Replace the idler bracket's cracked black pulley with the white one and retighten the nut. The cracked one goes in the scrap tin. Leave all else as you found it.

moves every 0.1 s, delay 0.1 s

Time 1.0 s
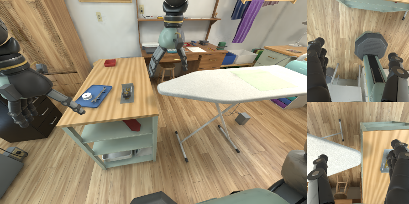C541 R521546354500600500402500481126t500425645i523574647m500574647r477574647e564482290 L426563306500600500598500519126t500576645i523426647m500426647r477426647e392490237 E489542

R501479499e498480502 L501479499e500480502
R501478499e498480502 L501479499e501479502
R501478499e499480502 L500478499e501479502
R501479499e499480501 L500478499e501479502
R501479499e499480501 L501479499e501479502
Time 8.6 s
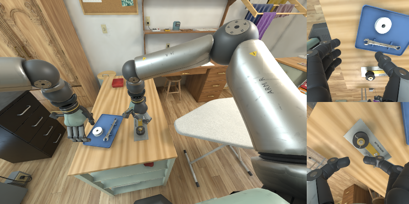C541 R486616341501600500415501552024t500476629i523602629m500518631r477602629e553517322 L426610320500600500501500600072t500546645i523456647m500456647r477456647e385511263 E489542

R497508497t500502498i500498502m500494497r500498502
R499503498t500501500i500501500m500501500r500501500
Rt500502500m500499500
Rm500503502
Rm500502501
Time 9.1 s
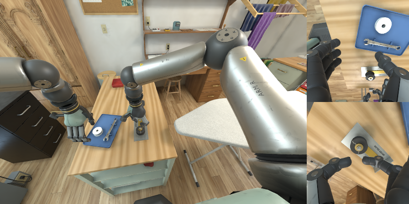C541 R484620340500600500417500556020t500480629i523603629m500517631r477603629e551520323 L426610320500600500501500600072t500546645i523456647m500456647r477456647e385511263 E489542

Rt500501500
hold
R502498499 L502498499
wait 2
R502501500e497498499
R502510501500495500500
R502520503501490500500
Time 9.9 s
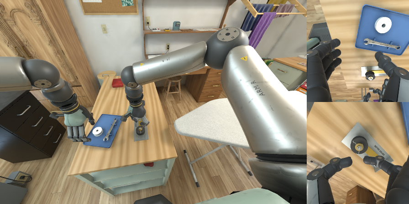C541 R485620340500600500417500556020t500480629i523603629m500518631r477603629e551520323 L426610320500600500501500600072t500546645i523456647m500456647r477456647e385511263 E489542

R502525504501488500500
R502525503500488500500
R502520501500492500500
R502515501501496500500
R502512500
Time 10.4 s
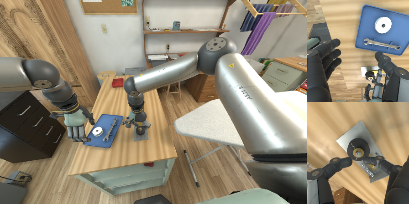C541 R485633342501600500408500539020t500480629i523603629m500518631r477603629e549526325 L426610320500600500501500600072t500546645i523456647m500456647r477456647e385511263 E489542

R501510499
R501506499
hold
R501499499
hold
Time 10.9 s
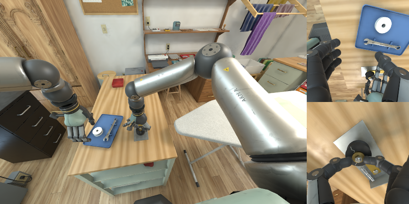C541 R485637342500600501407500538020t500480629i523603629m500518631r477603629e548529326 L426610320500600500501500600072t500546645i523456647m500456647r477456647e385511263 E489542

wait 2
Rt500504500m500496500
Rt500505500m500495500
Rm500495500
Rt500504500m500496500
Rt500499500m500498499
Rt500500499i500497502m500496497r500497502
Rt500502498i500494505m500493496r500494505
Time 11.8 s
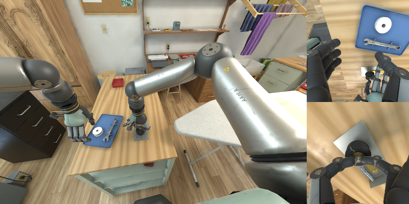C541 R485637342500600501407500538011t500485629i523603629m500513631r477603629e548529326 L426610320500600500501500600072t500546645i523456647m500456647r477456647e385511263 E489542

Rt500502498i500494505r500494505
Rt500502499i500494505m500495498r500494505
Ri500494505r500494505
Rt500503499i500493505m500495498r500493505
Rm500494497
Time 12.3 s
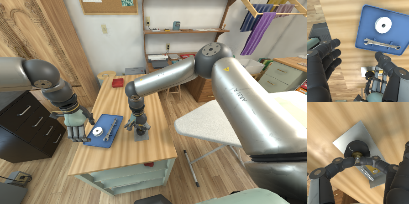C541 R485637342500600501407500538008t500485628i523594636m500511629r477594636e548529326 L426610320500600500501500600072t500546645i523456647m500456647r477456647e385511263 E489542

Rt500504499i500496503m500493497r500496503
Ri500495503r500495503
Rm500492497
R501500499500488500500i500498501r500498501e497496498
R501500499500467500500i500497501m500493496r500497501
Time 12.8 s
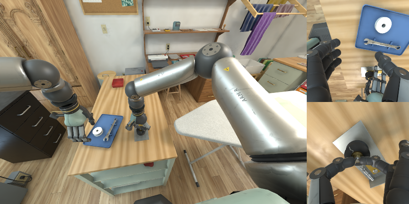C541 R485637342500600501406500535007t500486628i523586642m500511630r477586642e548529326 L426610320500600500501500600072t500546645i523456647m500456647r477456647e385511263 E489542

R501500499500452500500i500497502m500494497r500497502e492487494
R501500500500448500500t500503499i500496502m500495498r500496502
R501500500500447500500t500502499e496496498
R501500500500448501500i500501499m500496498r500501499e500501500
R501501500500448501500i500501499r500501499e499501500
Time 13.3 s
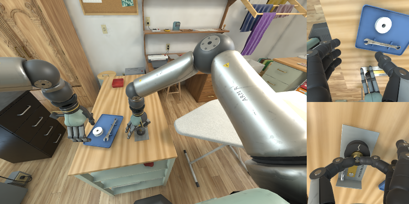C541 R485637342500600500414500448007t500485628i523582644m500510630r477582644e545523323 L426610320500600500501500600072t500546645i523456647m500456647r477456647e385511263 E489542

R501500500500448500500i500503498m500497498r500503498e499503501
R501500501500448500500i500503498m500495498r500503498
R500500501500447500500t500503499i500501500m500494497r500501500e499503501
R500500500501448500500i500497502m500493497r500497502e500505502
R500500500500448501500t500503499i500495503m500492496r500495503
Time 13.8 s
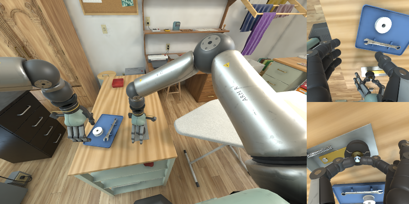C541 R485637342500600500497500400008t500486628i523585642m500511630r477585642e545523323 L426610320500600500501500600072t500546645i523456647m500456647r477456647e385511263 E489542

R501500500500448500500i500497502m500493496r500497502e498501500
R500500500501447500500i500498501r500498501
R500500500500448500500e499503501
R500500500500447500500e500503501
R500500500500448501500i500499500m500492496r500499500e498501500
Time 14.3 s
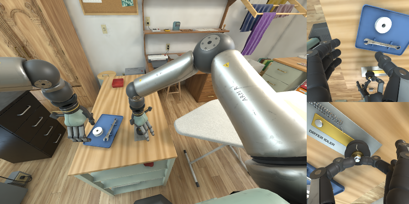C541 R485637342500600499582500443008t500486628i523580644m500511630r477580644e545523323 L426610320500600500501500600072t500546645i523456647m500456647r477456647e385511263 E489542

R500500499500447501500e498501500
R500500499500448500500t500503499i500499500r500499500e497501500
R499500499500447500500i500498501r500498501e497502500
R499500499500447500500e500505502
R499500499500448501500e499503501
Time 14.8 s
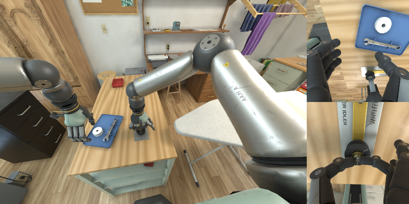C541 R485637342501600499592500539007t500486628i523578645m500511630r477578645e545523323 L426610320500600500501500600072t500546645i523456647m500456647r477456647e385511263 E489542

R500500499500448501500e498502500
R500500499500447500500
R500500499500447500500
R499500498500448501500
R500500498500459501500t500501499m500496498
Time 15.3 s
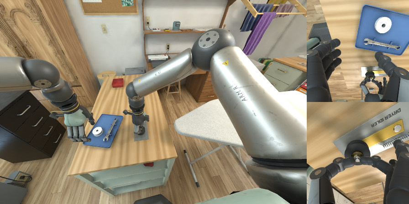C541 R485637342501600500518500598007t500486628i523578645m500511630r477578645e543520321 L426610320500600500501500600072t500546645i523456647m500456647r477456647e385511263 E489542

R500500498500481500500t500500501m500499500
Rt500499500m500501500
hold
Rt500498500m500502500
Rt500498500
Rt500496500m500505500
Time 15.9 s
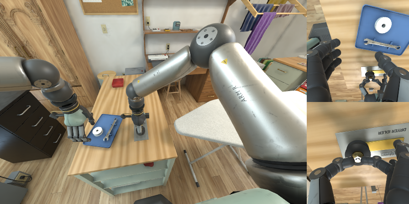C541 R485637342501600500492501600010t500485628i523578645m500513630r477578645e541518320 L426610320500600500501500600072t500546645i523456647m500456647r477456647e385511263 E489542

Rm500505500
Ri500505498r500505498
Ri500514492r500514492
Rt500499501i500514492m500500501r500514492
Ri500513491r500513491
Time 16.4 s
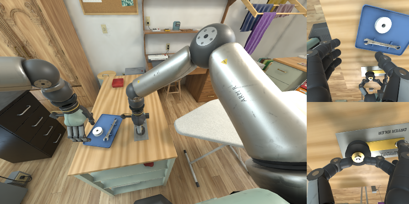C541 R485637342501600500492501600019t500482628i523586641m500518630r477586641e541518320 L426610320500600500501500600072t500546645i523456647m500456647r477456647e385511263 E489542

Ri500513491r500513491
Ri500510492r500510492
hold
R501499499501511500500i500503497r500503497
R501499499500533500500
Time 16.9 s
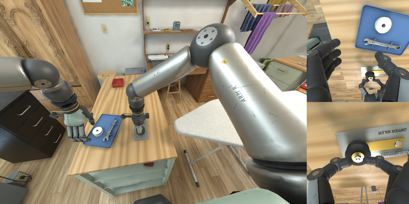C541 R485637342501600500494500600019t500481629i523601630m500517631r477601630e541518320 L426610320500600500501500600072t500546645i523456647m500456647r477456647e385511263 E489542

R502500499500548500500
R502500500500553500500
R501499500500553500500
R501499499500553500500
R501500499500553500500
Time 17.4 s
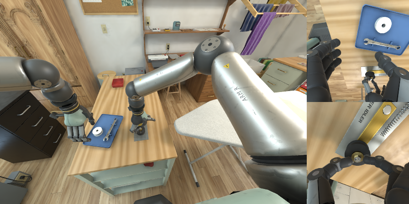C541 R485637342500600499576500566019t500481629i523602629m500517631r477602629e546525324 L426610320500600500501500600072t500546645i523456647m500456647r477456647e385511263 E489542

R501500499500553500500
R501499499500553500500
R501499499500552500500
R501499499500552500500
R501499500500553499500e502511503
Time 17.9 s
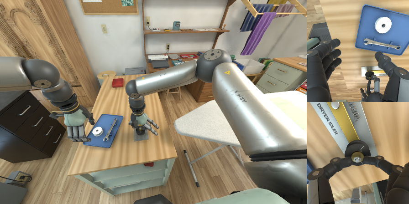C541 R485637342500600499596500471019t500481629i523602629m500517631r477602629e551533327 L426610320500600500501500600072t500546645i523456647m500456647r477456647e385511263 E489542

R501500500500553499500
R501500499500553500500
R501500499500553500500e501504501
R501499499500553500500
R501498499500552500500e498501500
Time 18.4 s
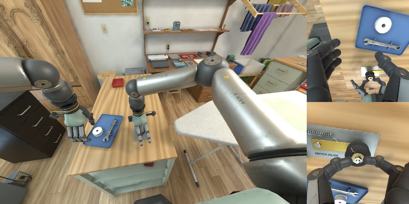C541 R485637342500600500526500403019t500481629i523602629m500517631r477602629e552539329 L426610320500600500501500600072t500546645i523456647m500456647r477456647e385511262 E489542

R501500499500553500500e499501500
R501499499500553500500e497497499
R501499499500554500500
R501499500500553500500e498501500
R501500499500553500500e498501500
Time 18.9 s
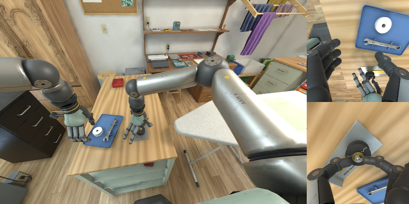C541 R485637342499600500432500427019t500481629i523602629m500517631r477602629e553539329 L426610320500600500501500600072t500546645i523456647m500456647r477456647e385511263 E489542

R501499499500553500500e497497499
R501499499500552500500
R501498499500553500500t500504500m500496500e498500500
R501500499500554500500t500505500m500495500e497501500
R501499500500541500500t500505500m500495500
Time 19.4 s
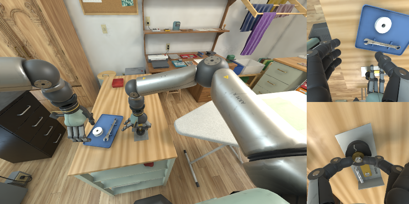C541 R485637342500600500402500519016t500482629i523602629m500516631r477602629e552539329 L426610320500600500501500600072t500546645i523456647m500456647r477456647e385511263 E489542

R501500499500519500500t500500499m500498499
Rt500501499i500498502m500496498r500498502
Rt500502498i500496504m500494496r500496504
Rt500503498i500494505m500493496r500494505
R502499499500487500500t500502499i500494505m500496498r500494505
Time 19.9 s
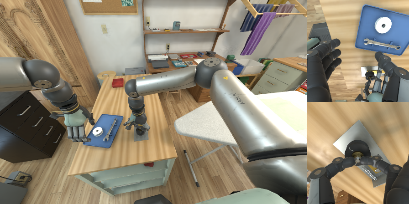C541 R485637342500600500411500545008t500486628i523600631m500512629r477600631e552540329 L426610320500600500501500600072t500546645i523456647m500456647r477456647e385511263 E489542

R502499499500466500500i500494505m500496499r500494505e498491498
R502499499500452500500t500502500i500493505r500493505
R501500499500447500500i500494504m500494498r500494504e495485496
R501500499500446501500t500503499m500493497
R501500499500447501500t500504499i500494503m500492496r500494503
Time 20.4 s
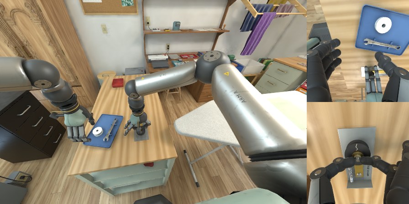C541 R485637342500600500404500472008t500486628i523590639m500512630r477590639e551534328 L426610320500600500501500600072t500546645i523456647m500456647r477456647e385511263 E489542

R502500499500447500500i500493504r500493504
R502500499500447500500i500493504r500493504e490485494
R501500499500447500500i500493504r500493504
R501500500500447500500
R501500500500447501500t500503499
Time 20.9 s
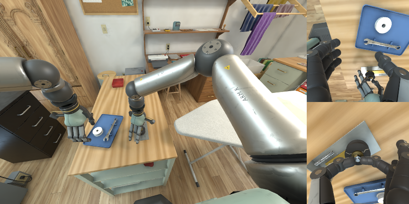C541 R485637342500600500473500404007t500486628i523581644m500512630r477581644e547527325 L426610320500600500501500600072t500546645i523456647m500456647r477456647e385511263 E489542

R501500500500447501500m500493496e495494497
R501500500501447500500i500499500r500499500
R501500500501447500500e496500499
R501500500500447500500e501505502
R501500500500447501500e499503501
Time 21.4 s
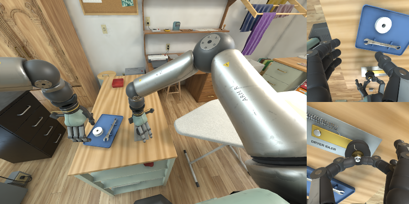C541 R485637342500600500567500426007t500487628i523578645m500512630r477578645e545522323 L426610320500600500501500600072t500546645i523456647m500456647r477456647e385511263 E489542

R501500500500447501500e498501500
R500500500500446500500e498504501
R500500500500446500500e498504501
R500500500500447501500e499503501
R500500500500447501500i500499500m500491496r500499500e497501500
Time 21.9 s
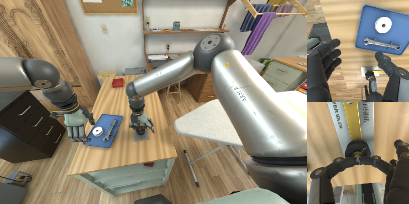C541 R485637342500600499598500519007t500487628i523579645m500512630r477579645e545523323 L426610320500600500501500600072t500546645i523456647m500456647r477456647e385511263 E489542

R500500500501447500500e497502500
R500500500501447500500
R499500500500447501500
R499500500500447501500
R499500499500446500500m500493496
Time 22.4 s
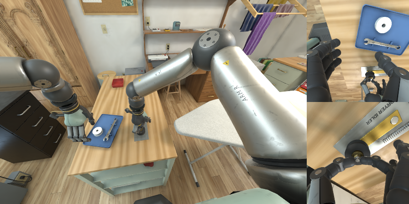C541 R485637342500600500536500593007t500486628i523577645m500511630r477577645e543520322 L426610320500600500501500600072t500546645i523456647m500456647r477456647e385511263 E489542

R499500499500458500500t500501499m500497498
R500500499500481500500t500501500m500499500
R500500499t500499500m500501500
hold
R500500499500500501500t500498500m500502500
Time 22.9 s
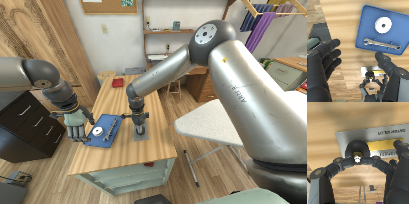C541 R485637342501600500489500599008t500486628i523577645m500512630r477577645e540516319 L426610320500600500501500600072t500546645i523456647m500456647r477456647e385511263 E489542

Rt500498500i500502499m500502500r500502499
Rt500495500m500506500
Rt500496500m500504500
Ri500511495m500503500r500511495
Ri500513493r500513493
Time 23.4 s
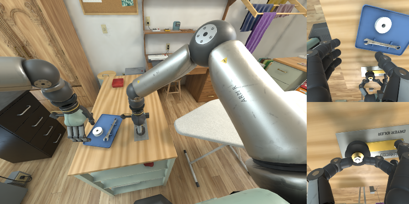C541 R485637342500600500489500599018t500481628i523579644m500517630r477579644e540516319 L426610320500600500501500600072t500546645i523456647m500456647r477456647e385511263 E489542

Rt500499501i500516490r500516490
Ri500513491r500513491
Ri500510493r500510493
Ri500506495r500506495
hold
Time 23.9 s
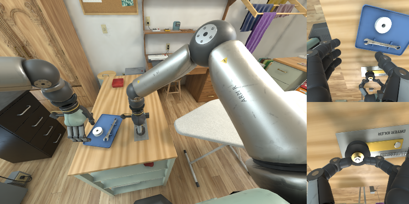C541 R485637342500600500489500599019t500480629i523601631m500517630r477601631e540516319 L426610320500600500501500600072t500546645i523456647m500456647r477456647e385511263 E489542

R501499499500512500500i500501499r500501499
R501499499500534500500i500504497r500504497
R501500499500549500500
R502500499500553500500i500502498r500502498
R502500499500553500500
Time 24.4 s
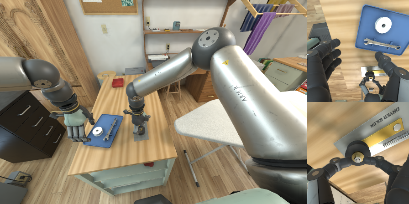C541 R485637342500600500542500591019t500480629i523603629m500517630r477603629e543520321 L426610320500600500501500600072t500546645i523456647m500456647r477456647e385511263 E489542

R501499499500553500500
R501499499500553500500
R501500500500553500500
R501500499500553500500e504513505
R501499499500553499500
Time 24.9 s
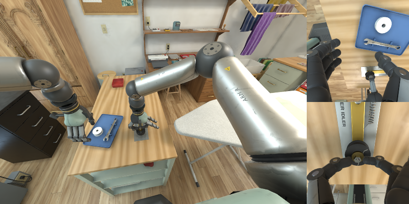C541 R485637342500600500599500512019t500480629i523603629m500517630r477603629e549528325 L426610320500600500501500600072t500546645i523456647m500456647r477456647e385511263 E489542

R501499499500553500500
R501500499500553500500
R501500499500553500500
R501499499500553500500
R501499499500553500500
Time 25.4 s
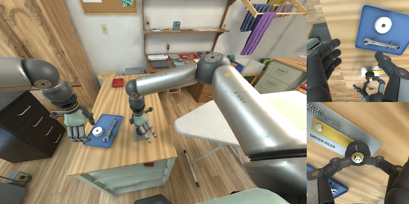C541 R485637342500600500563500422019t500480629i523603629m500517630r477603629e552536328 L426610320500600500501500600072t500546645i523456647m500456647r477456647e385511263 E489542

R501499499500553500500e500504501
R501499499500553500500e499500500
R501499499500553500500e497497499
R501500499500553500500
R501499499500553500500e499500500
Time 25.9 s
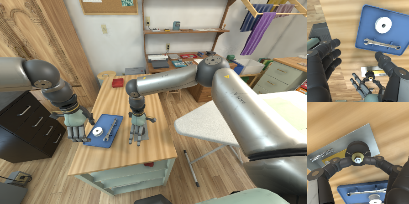C541 R485637342500600500467500406019t500480629i523603629m500517630r477603629e553538329 L426610320500600500501500600072t500546645i523456647m500456647r477456647e385511263 E489542

R501500499500553500500e499500500
R501498499500553500500e497497499
R501499499500553500500e499501500
R501499500500553500500e499500500
R501500499500554500500t500504500m500497500e498501500
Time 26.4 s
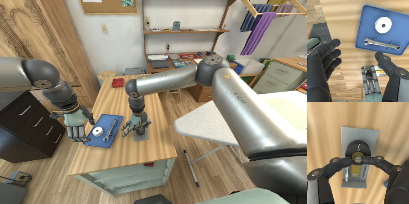C541 R485637342500600500403500478019t500480629i523603629m500517630r477603629e552538329 L426610320500600500501500600072t500546645i523456647m500456647r477456647e385511263 E489542

R501499499500553500500t500505500m500495501e498502500
R501500499500541500500t500505500e497498499
R501499499500520500500t500501500m500499500
Rt500500499i500499501m500498498r500498501
Rt500502498i500494505m500495496r500494505
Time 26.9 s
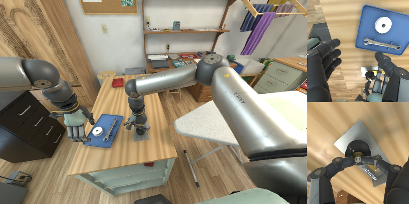C541 R485637342501600500410500544012t500484629i523603629m500514631r477603629e552537328 L426610320500600500501500600072t500546645i523456647m500456647r477456647e385511263 E489542

Rt500503498m500493496r500494505
R502500499500488500500t500501499i500494505m500496498r500494505
R502500499500466500500t500502500i500494505m500496499r500494505
R502499499500452500500t500502500i500494505m500495499r500493505e496488497
R501499499500447501500t500503499i500494504m500494498r500493504
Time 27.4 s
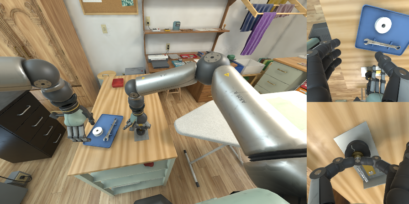C541 R485637342500600500401500513008t500486628i523595636m500512629r477594636e551536328 L426610320500600500501500600072t500546645i523456647m500456647r477456647e385511263 E489542

R501500499500446501500t500503499i500497502m500493497r500494504
R501500499500447500500t500504498i500498501m500492496r500493504e493486495
R501500500500447500500i500496503r500493504
R501500500500446500500i500495503r500494503
R501500500500446501500i500496502r500495502e492487494
